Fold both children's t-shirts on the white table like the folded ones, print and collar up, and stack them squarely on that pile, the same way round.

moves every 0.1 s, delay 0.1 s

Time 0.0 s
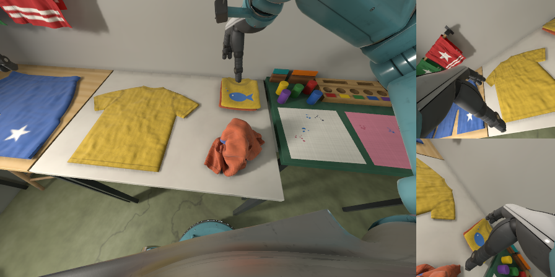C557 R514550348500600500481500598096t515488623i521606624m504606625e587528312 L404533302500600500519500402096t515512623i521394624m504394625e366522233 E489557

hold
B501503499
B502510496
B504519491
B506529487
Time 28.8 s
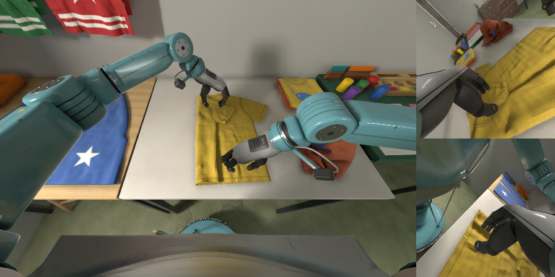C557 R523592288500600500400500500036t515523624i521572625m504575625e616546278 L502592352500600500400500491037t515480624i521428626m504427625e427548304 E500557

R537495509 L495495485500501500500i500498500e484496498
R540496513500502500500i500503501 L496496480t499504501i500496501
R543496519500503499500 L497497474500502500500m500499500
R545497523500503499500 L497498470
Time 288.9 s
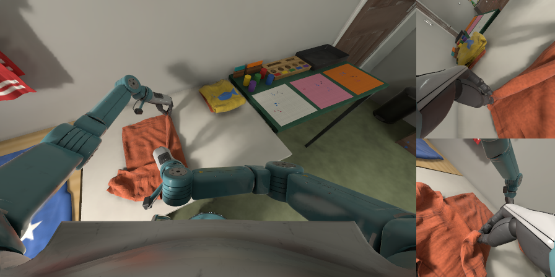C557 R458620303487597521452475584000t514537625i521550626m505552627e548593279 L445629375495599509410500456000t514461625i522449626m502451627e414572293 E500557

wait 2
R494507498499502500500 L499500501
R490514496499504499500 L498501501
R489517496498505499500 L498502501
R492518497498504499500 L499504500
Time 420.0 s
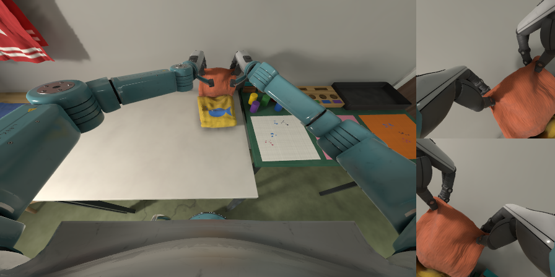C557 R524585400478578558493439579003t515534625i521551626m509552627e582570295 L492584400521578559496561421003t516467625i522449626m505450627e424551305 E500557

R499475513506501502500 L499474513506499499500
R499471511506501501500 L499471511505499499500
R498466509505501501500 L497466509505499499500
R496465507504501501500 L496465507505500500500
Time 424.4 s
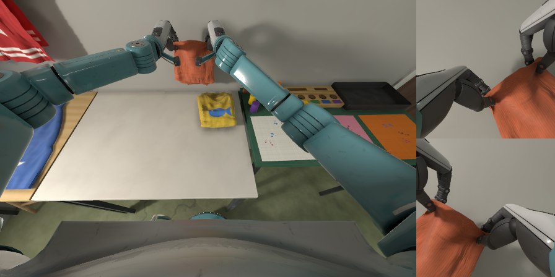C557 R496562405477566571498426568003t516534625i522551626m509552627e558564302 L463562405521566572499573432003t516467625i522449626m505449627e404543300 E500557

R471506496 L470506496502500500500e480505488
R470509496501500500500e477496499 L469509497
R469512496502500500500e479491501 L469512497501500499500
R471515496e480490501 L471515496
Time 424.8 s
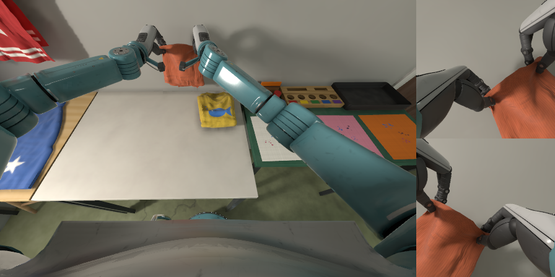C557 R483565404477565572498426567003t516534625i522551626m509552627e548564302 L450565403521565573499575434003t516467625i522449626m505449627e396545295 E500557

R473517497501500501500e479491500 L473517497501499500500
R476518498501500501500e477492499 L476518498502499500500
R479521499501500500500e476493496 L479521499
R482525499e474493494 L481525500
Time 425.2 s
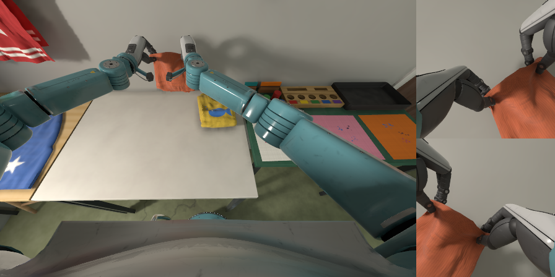C557 R472573402477564573498424565003t516534625i522551626m509552627e539560302 L439573402521564574500576435003t516467625i522449626m505449627e391550290 E500557

R485529499e469493491 L484529500
R490531499e468495488 L490531499
R495532497e469498485 L495532497
R499530492e483506489 L498531492
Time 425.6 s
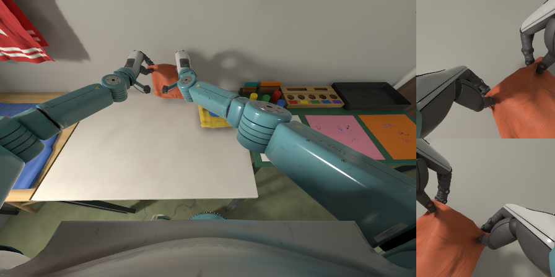C557 R466585402477564574498424565003t516534625i522551626m509552627e526557298 L433585402521564574500576435003t516467625i522449626m505449627e391559287 E500557

R501527487e505514497 L499529486
R501526480498500500500e527519505 L501524479499500500500
R501522475496500499500e536520509 L501521475497501501500
R501515472494500499500 L500515472495501501500
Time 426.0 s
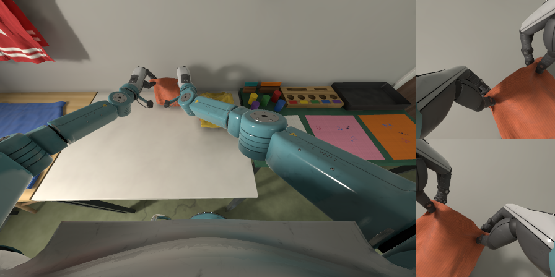C557 R466597395477565572498425566003t516534625i522551626m509552627e527562296 L433597395521565573500575434003t516467625i522449626m505449627e391567282 E500557

R500511470493499499500 L500512470493501501500
R500510471493499499500 L500510471492501501500
R500513472492498499500 L500512473492501501500
R500515474491498498500 L500515475491501501500
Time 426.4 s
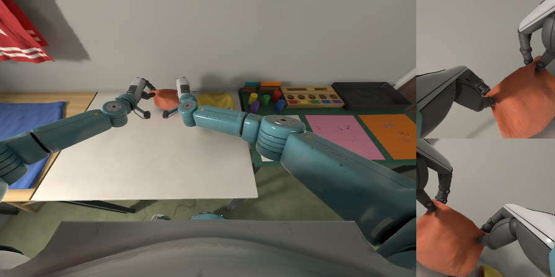C557 R466602382477572565496432573003t516534625i522551626m509552627e540568298 L433602382521572566498568427003t516467625i522449626m505449627e384564276 E500557

R500516476491499498500e511504500 L500517476491501502500
R500517477492499498500 L500517477491502502500
R500517478492499499500 L500517477492502501500
R500517479492499499500 L500516479492501501500
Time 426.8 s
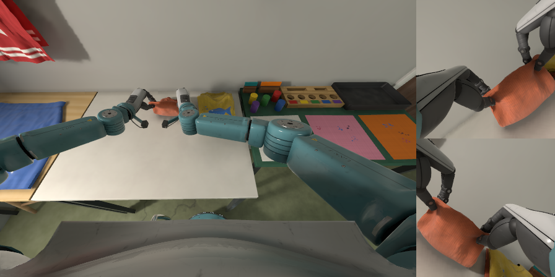C557 R467610371478580555493442581003t516534625i522551626m509552627e545571298 L433610371520581556495558418003t516467625i522449626m505450627e379561272 E500557

R500516480492499499500 L500517480492501501500e495492497
R500516481492498498500 L500516481492501501500
R500516482492498498500 L500516481493501501500
R500515482493499499500 L500515482493501502500
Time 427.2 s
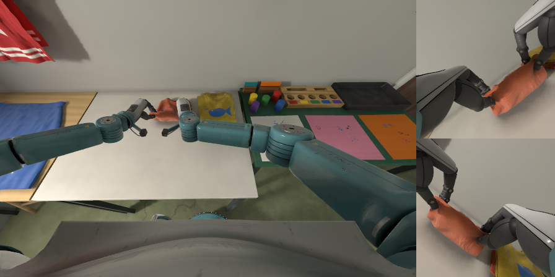C557 R467617362479587545490452587003t516534625i521551626m509552626e548574296 L434617362520587546493548413003t516467625i522449626m505450627e377559270 E500557

R500515483494499499500 L500515483493501501500
R501514484494499499500e502503499 L500513485494501501500
R501513485494499499500 L500514485494501501500
R500512486494500499500 L500513486494501501500
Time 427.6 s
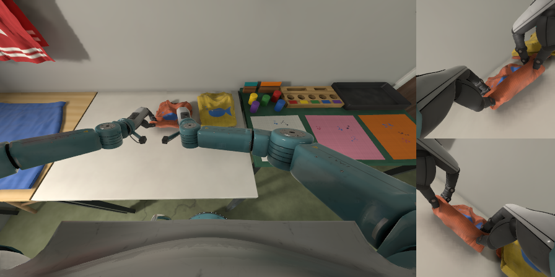C557 R467624355480591537488461591003t516534625i521551626m509552626e549576295 L434624355519591537490539409003t516467625i522449626m505450627e375558269 E500557

R500512486494499499500 L500512486495501501500
R500511487495499499500 L500511487495501501500
R500510489496499499500 L500510488495500501500
R500506493 L500506493
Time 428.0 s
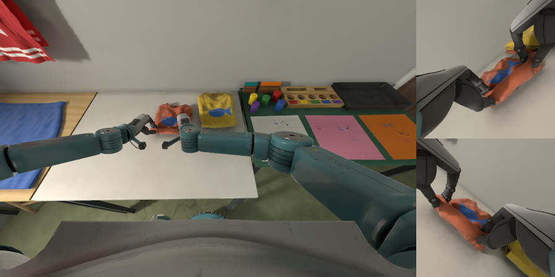C557 R467629349481594529487468594003t516533625i521551626m509552626e550578294 L434629349518594530489532406003t516467625i522449626m505450627e375558268 E500557

R500503497499500500500 L500502498499500500500
L500500500
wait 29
R500499499t504536483i497476488 L500500499t503464484i497522489m500514492
R500499497t502521492i499493497m496497497 L500499497t501478492i498508496m499501497
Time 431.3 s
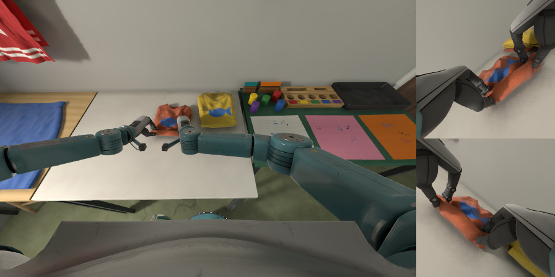C557 R467630348481594528486469594003t516533625i521551626m509552626e550579293 L434630347518594528489531405003t516467625i522449626m505450627e375558267 E500557

R500499496t500493499i500515501m497516500 L500499496t500505499i500481502m499482500
R500499496t499476500i500531500m497527500 L500499496t499523500i500470500m499469499
R500499496t500472500i499529499m498530499 L500499496t499528500i500472499
R500499496i499522498m498520499 L500499496t499522499i500479497m500484498
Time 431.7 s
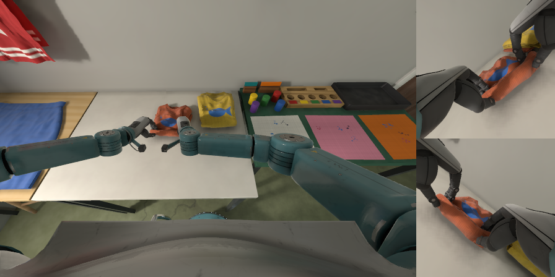C557 R467630346481594528486469594021t515528625i522563627m506565626e550579293 L434630346518594528489531405021t516471624i521435627m504435627e374558267 E500557

R500498496t500492499m499509499 L500499495t500508499i500491499m500492499
R500497495t500499500i500503500 L500498495i500497500
R500497495t500501500 L500497495t500499500
R500497496 L500497496
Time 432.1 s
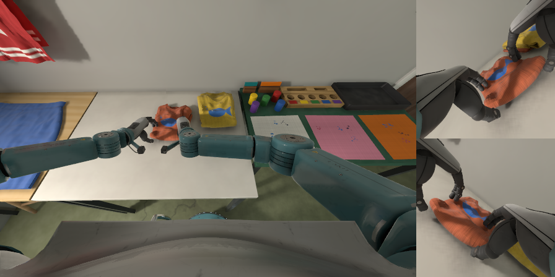C557 R467629344481594528486469594061t515508624i521585625m504584625e551580293 L434629344518594528489531405061t515492624i521415625m504417625e373557265 E500557

R500496496 L500496495
R500494496e502497503 L500494495
R500492495e502496504 L500492496
R501491495 L501490496
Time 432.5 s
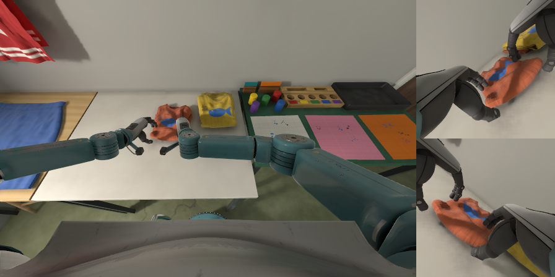C557 R467627342481594528486469594060t515509625i521584626m504584625e552579293 L434627342518594528489531405060t515491624i521416625m504416625e372556264 E500557

R502489495 L501488495
R503486496 L502487495
R506485496 L504486496
R511485496 L507486496
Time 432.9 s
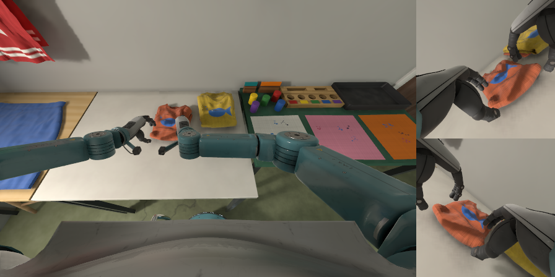C557 R468622340481594528486469594060t515509625i521584626m504584625e553578294 L434622340518594529489531405060t515491624i521416625m504416625e371553262 E500557

R516486496 L510486496e499493503
R520487495 L513487495
R526489495e526494502 L517488495
R532491496e532493501 L520490495
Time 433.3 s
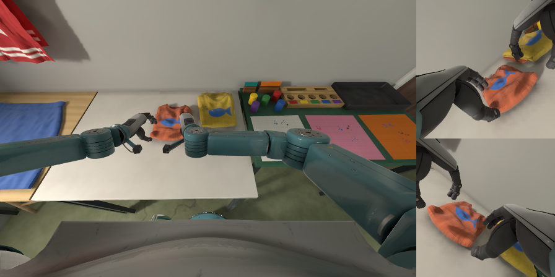C557 R474616338481594528486469594060t515509625i521584626m504584625e560577295 L438616338518594529489531405060t515491624i521416625m504416625e370551263 E500557

R537493496e536494498 L523493496
R537495496 L523495496
R523497498 L515497498
R508500499
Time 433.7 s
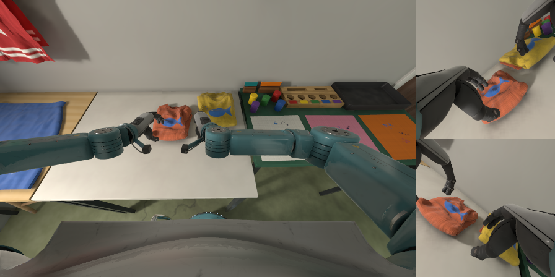C557 R489612337481594528486469594060t515509625i521584626m504584625e575574295 L447613336518594528489531405060t515491624i521416625m504416625e373553268 E500557

hold
hold
hold
hold
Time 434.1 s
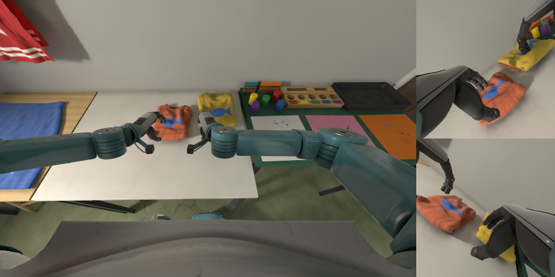C557 R491612336481594528486469594060t515509625i521584626m504584625e577574294 L449612336518594528489531405060t515491624i521416625m504416625e374553269 E500557

R505500500501500500500t500495500i500505500m500505500 L506500500501500500500t500505500i500495500m500495500
R511500500502500500500 L513500500503500499500
R515501501503501500500t500496500 L518501500503500499500
R516501501504501501500 L520501500503499499500
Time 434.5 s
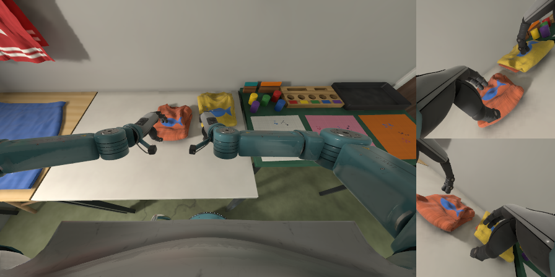C557 R493612336481594529486468594067t515506625i521588626m504588625e580574293 L451613336518594530489532406066t515494624i521412626m504412626e375555270 E500557

R517501501504501501500 L521501501504499500500
R519502501504500501500e518497494 L522501502505500500500e515512514
R520502502504500500500 L524502502505500499500e517512514
R520502503505501500500 L525503502505499499500
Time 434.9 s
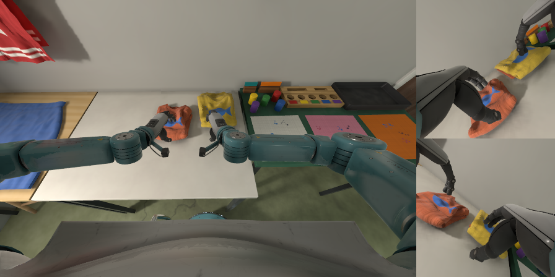C557 R501613337480592535488462592070t515505625i521589626m504589625e587574290 L460613337518592536490538408069t515495624i521411625m504411625e381560275 E500557

R521503503505501501500 L525503502505499499500
R521504504505501501500 L525503503505499499500
R521504505506501501500 L526504504506499499500
R521506504507501501500 L527506505507499499500e524517510
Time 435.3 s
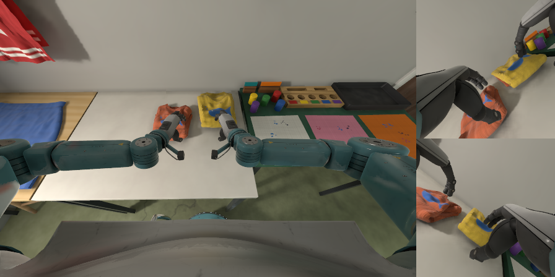C557 R510614339480589542489456589070t515505625i521589626m504589625e594574286 L471614338519588542492545411069t515495624i521411625m504411625e389567280 E500557

R521508505508501502500 L528507505508499498500e526518509
R521510507509501502500 L528510506509499498500e528519506
R521512509509501502500 L527512508509499499500e529519504
R519513510509502501500 L524513509509499499500e528518503
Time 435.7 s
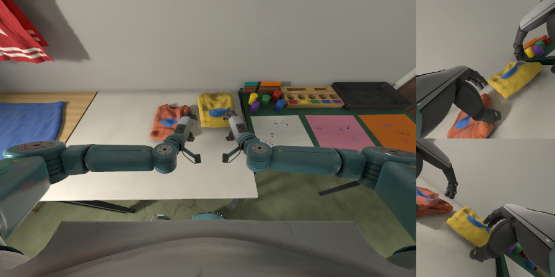C557 R519617342478583552492445583070t515505625i521589626m504589625e601575280 L483617341520582553494555417069t515495624i521411625m504411625e401575284 E500557

R515514510508502501500 L520514510508499498500
R512514511508501502500 L516515511508499498500
R509515512507501501500 L511515512507499499500
R506516512506501501500e492506501 L507516512506499499500
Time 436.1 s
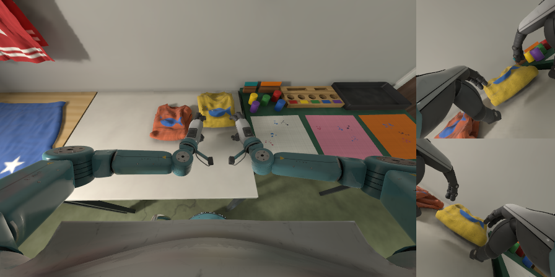C557 R525622346478575562495435576070t515505625i521589626m504589625e603577275 L492622346521575563497565424069t515495624i521411625m504411625e412582284 E500557

R503512514504500501500 L503512515504500499500
R501507516503500501500 L501507516502500500500
R500503516 L501503516
R500501514 L500501514
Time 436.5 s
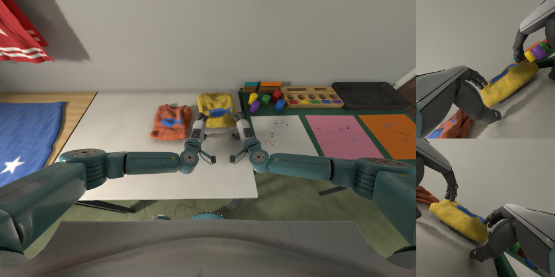C557 R527627353477570567496430571070t515505625i521589626m504589625e599580276 L494628352521570568498570428069t515495624i521411625m504411625e417585284 E500557

R500499509 L500500509
L500500503501500500500
R500500500
hold
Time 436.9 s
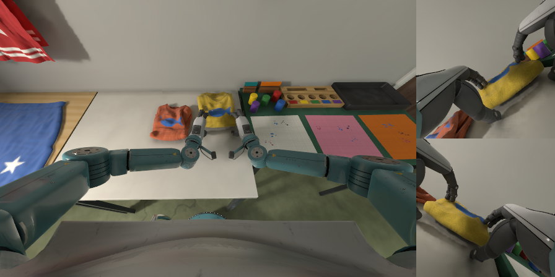C557 R527628357477570568496430571070t515505625i521589626m504589625e598580278 L494628356521570568498570429069t515495624i521411625m504411625e419585285 E500557

R500500501 L499500501
R500500504 L499500504e501496504
R500500507 L500500507
R500501509 L500500509
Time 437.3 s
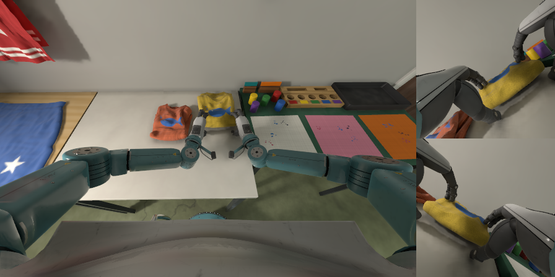C557 R527628358477570568496430571070t515505625i521589626m504589625e598580278 L494628357521570569498570429069t515495624i521411625m504411625e419584286 E500557

R500501509 L500500509
R499500509 L500500510
R499500509 L500500510
R500500510 L500500509
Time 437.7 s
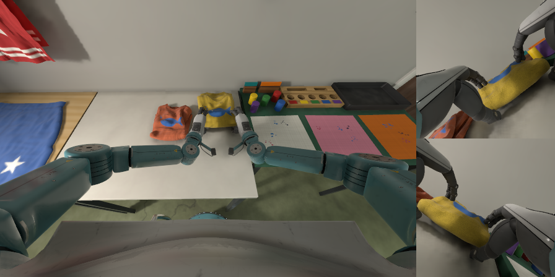C557 R527628361477570568496430571070t515505625i521589626m504589625e596580279 L494628361521570569498570429069t515495624i521411625m504411625e420583287 E500557

R500500509 L500500508
R500500506 L500500505
hold
hold
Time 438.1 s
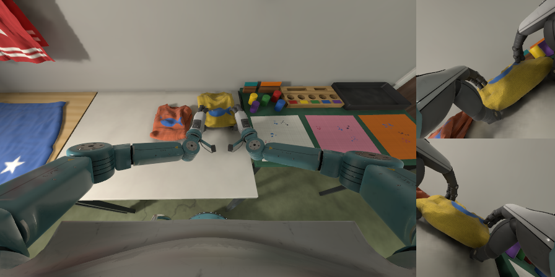C557 R527628365477570568496430571070t515505625i521589626m504589625e594580280 L494628364521570568498570429069t515495624i521411625m504411625e422583288 E500557

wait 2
R500500499t500504500i500496500m500495500 L500499500t500493500i500505500m500505500
R500499499 L500498500
R500498500t500504500m500495500 L500497500m500505500
R500498500t500504500i500496500m500495500 Lt500495500i500505500m500505500
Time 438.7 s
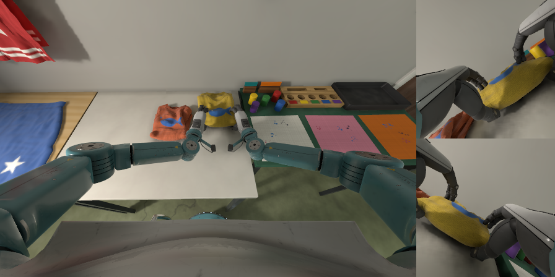C557 R527628365477570568496430571063t515507625i521586626m504585625e594580280 L494628364521570568498570429060t515490624i521415625m504415625e421583288 E500557

R500498499t500504500i500496500m500495500 L500498500t500496500i500505500m500505500
R500498499t500504500i500496500m500495500 L500498499t500496500i500505500m500505500
R500498500t500504500i500495500m500495500 L500498499t500496500i500505500m500505500
R500498500t500504500i500495500m500495500 L500498499t500496500i500505500m500505500
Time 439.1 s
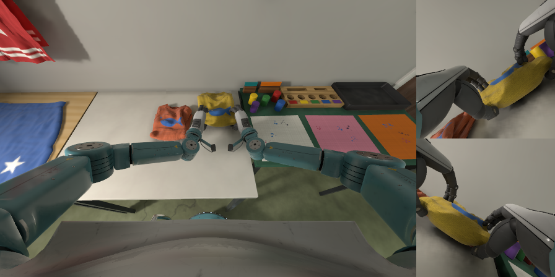C557 R527627364477570568496430571054t515511625i521581626m504580625e595580280 L494627364521570569498570429050t515486624i521420625m504421626e421582288 E500557

R500498500t500504500i500495500m500495500 L500498500t500496500i500505500m500505500
R501498500t500504500i500495500m500495500 L500498500t500496500i500505500m500505500
R501498499t500504500i500494500m500495500 L500498500t500496500i500505500m500505500
R500498499t500504500i500494500m500495500 L500498499t500496500i500505500m500506500
